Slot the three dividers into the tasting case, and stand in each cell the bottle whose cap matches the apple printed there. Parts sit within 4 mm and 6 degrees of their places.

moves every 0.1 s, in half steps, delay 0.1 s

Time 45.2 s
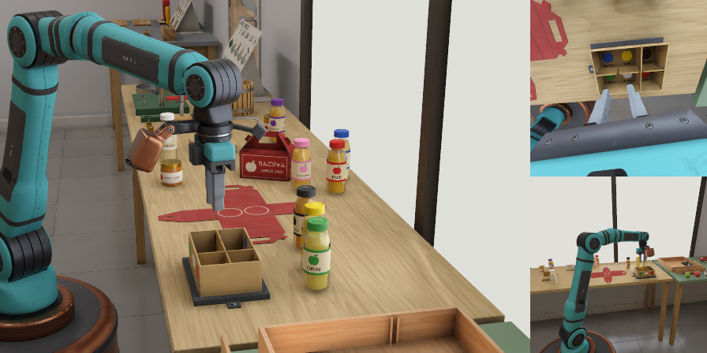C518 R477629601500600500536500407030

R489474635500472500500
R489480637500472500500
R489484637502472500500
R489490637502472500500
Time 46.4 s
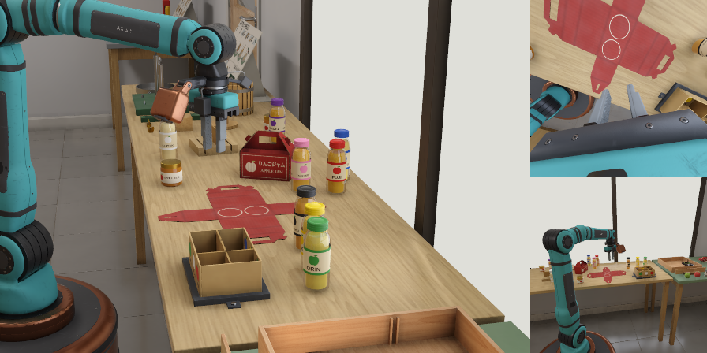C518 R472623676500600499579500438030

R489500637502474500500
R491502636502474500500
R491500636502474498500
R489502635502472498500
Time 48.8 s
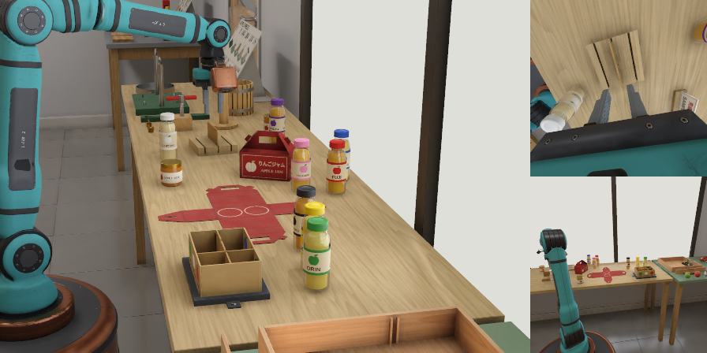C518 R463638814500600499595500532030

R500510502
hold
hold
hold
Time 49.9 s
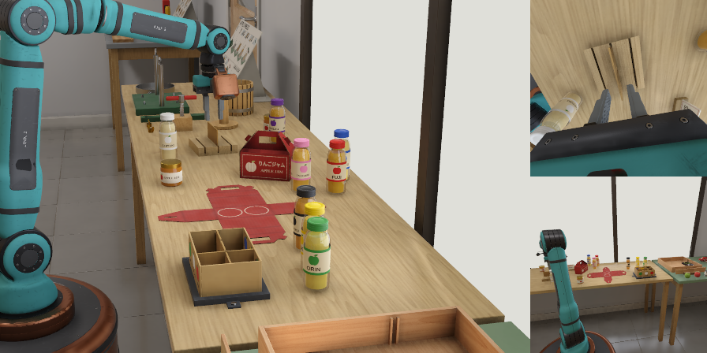C518 R463641815501600500595500533030

R498520498
R498542498
R498556498
R497548497
R496528499
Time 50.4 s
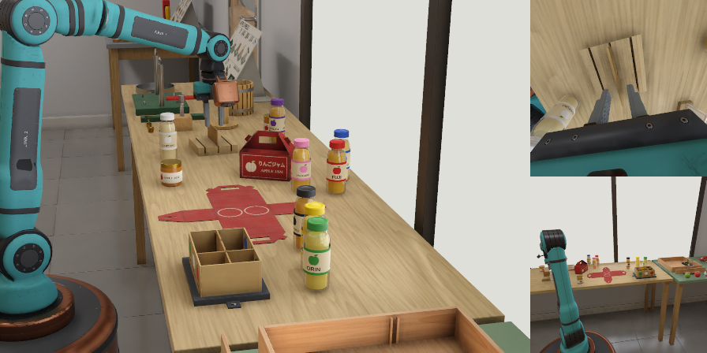C518 R463647814500600500595500533030

hold
hold
R498496498500500500470
hold
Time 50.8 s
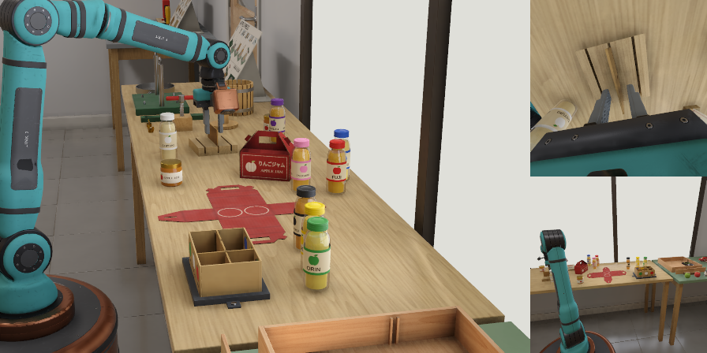C518 R463651815500600500595500533030

R498498498
hold
hold
hold
R498474500
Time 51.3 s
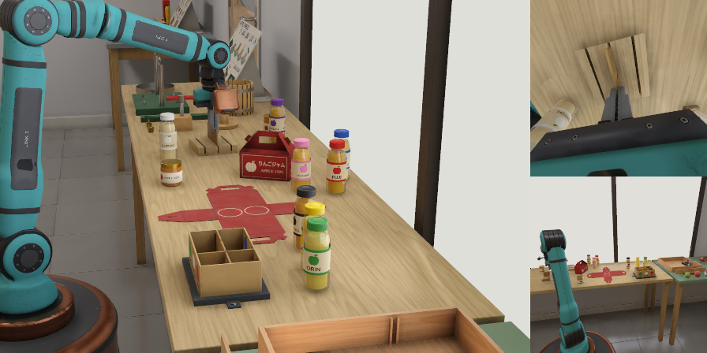C518 R463651814500600500595500533002

R498446498
R498406498
R498384489500504500500
R500376471500512500500
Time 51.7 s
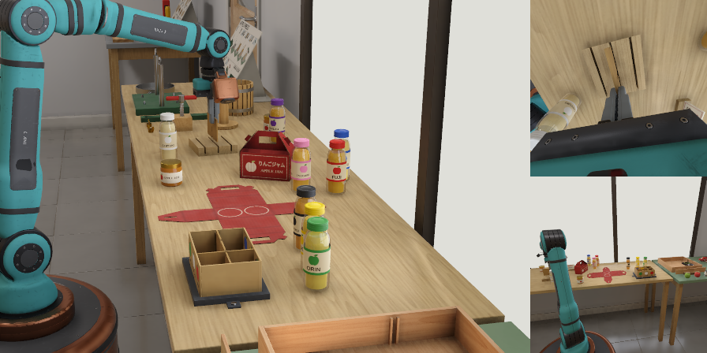C518 R463641814501600500595500533002

R502382447500520500500
R502400418502526500500
R503418396500528500500
R503438382500528500500
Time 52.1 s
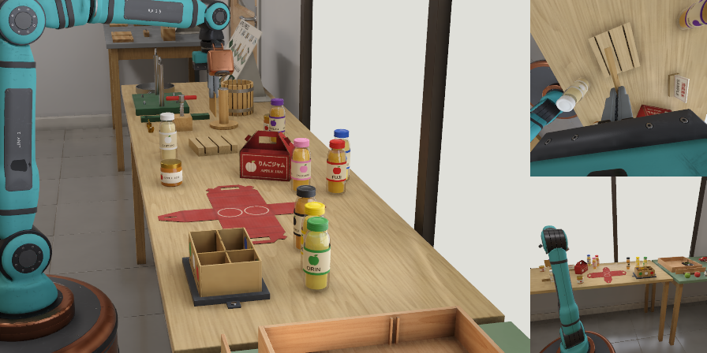C518 R464620802500600501598500518002

R504452374498528500500
R505464370500528500500
R506474368498528500500
R504480366498528500500
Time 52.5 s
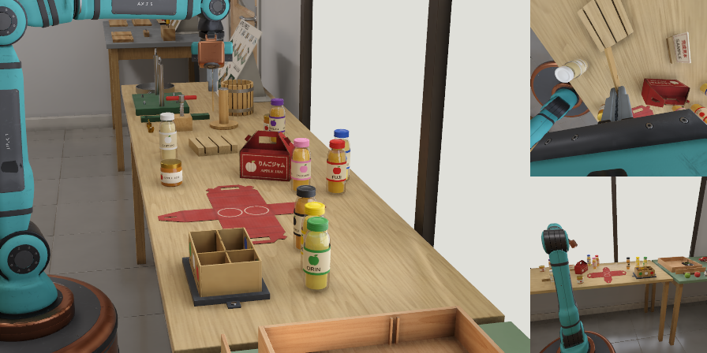C518 R465613782500600501600500503002

R505486364498528502500
R505490364500528500500
R507494364498528500500
R507498364498528500500
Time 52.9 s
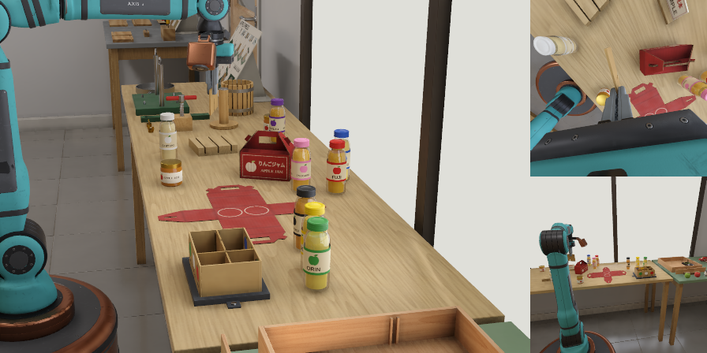C518 R466610755500600501599500483002

R507500364498528500500
R507502364498528500500
R505502364498528500500
R507504364498530500500
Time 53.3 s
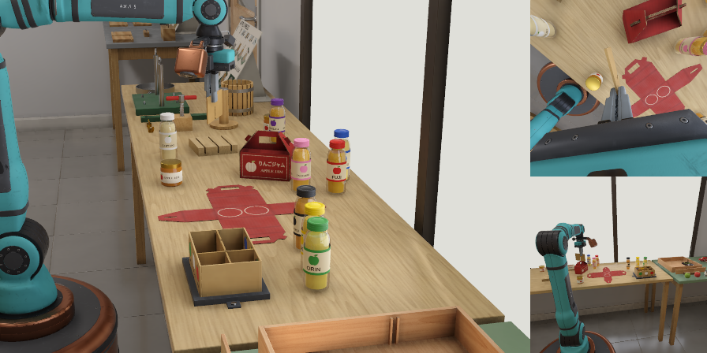C518 R468611731500600501594500466002

R507504364498530500500
R507504364498528502500
R507504364498528502500
R507504364498528502500
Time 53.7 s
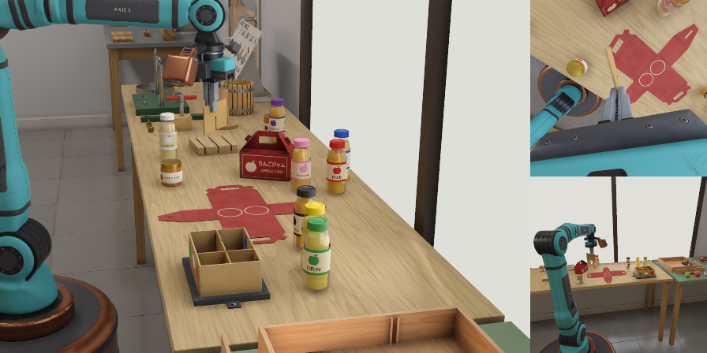C518 R469611710500600501588501452002

R507504364498528500500
R505502364498528500500
R507504364498528500500
R507504364498530500500
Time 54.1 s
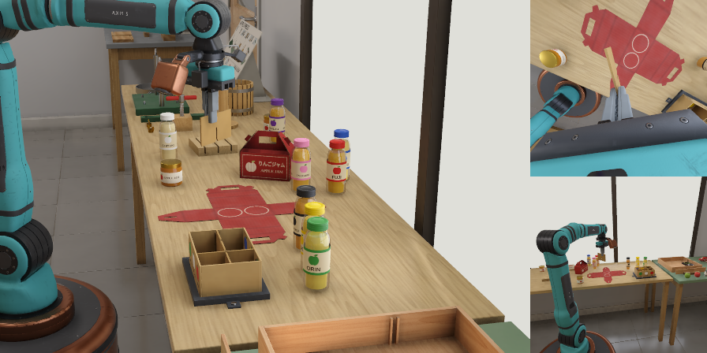C518 R470612686500600501578501437002

R507504364498528500500
R507504364498528500500
R507504364498528502500
R507504364498530502500
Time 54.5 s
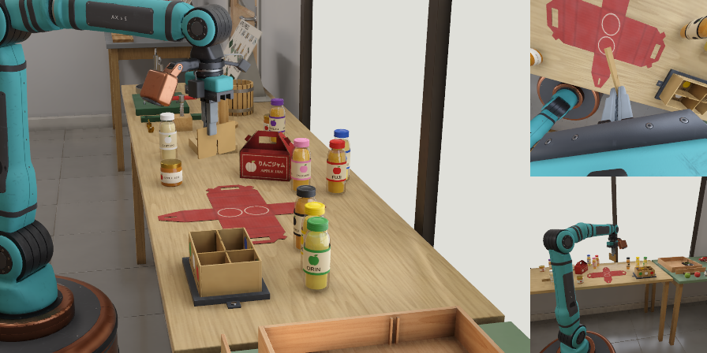C518 R471613659500600501564501423002

R507504364498528502500
R506506366498528500500
R506506366498528500500
R506510366498528500500
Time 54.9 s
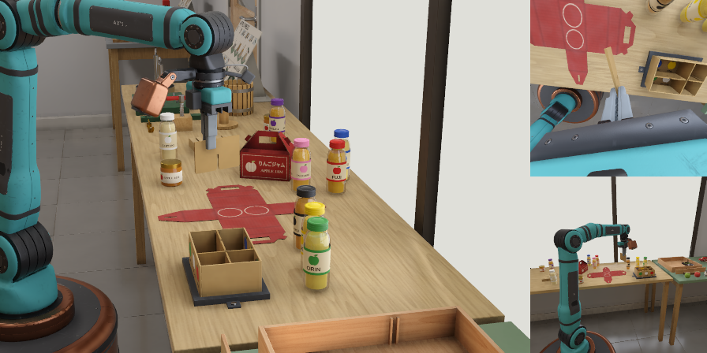C518 R472613637500600501551501414002

R506516368498528500500
R507524370498528500500
R506532376498528500500
R505546388498526502500
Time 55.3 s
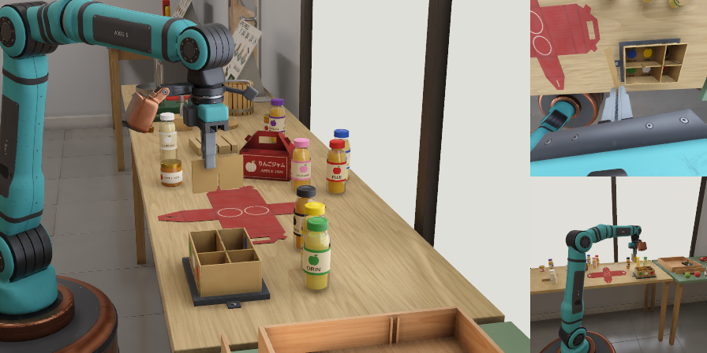C518 R474617613500600501535500406002

R503558408498524502500
R501558443498518500500
R500548471498512500500
R499526494
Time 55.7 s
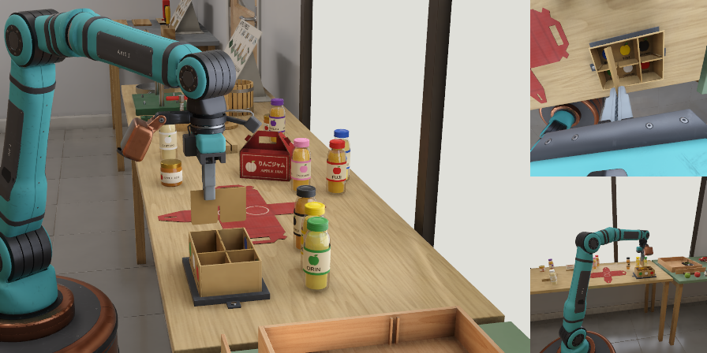C518 R475628598500600500522500402002

hold
R498500502
hold
hold
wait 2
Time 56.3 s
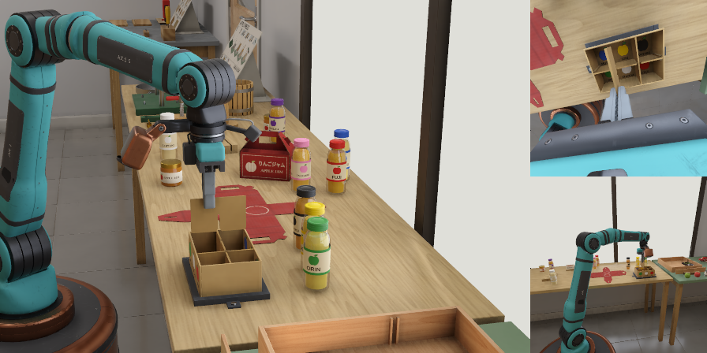C518 R474630597500600500521500402002

R499496504
R499496506
hold
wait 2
R502514502
